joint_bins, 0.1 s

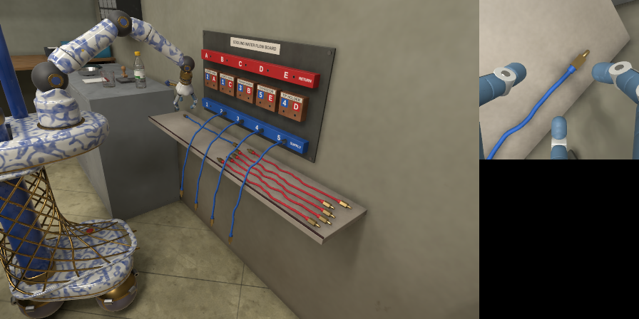R joints -11 52 -14 77 -135 -54 135, 648 126 858, 10 41 -91, 93 28 23, 72, tips 0 -44 146, 38 22 147, -38 22 146. Torso joints 514. Base. Camera -50 -1236 1314, 56 69 -46, 79 -61 4

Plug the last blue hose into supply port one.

128 134 129 118 126 123 127 129 128 128 128 128 128 128 128 128 128 128 128 128 128
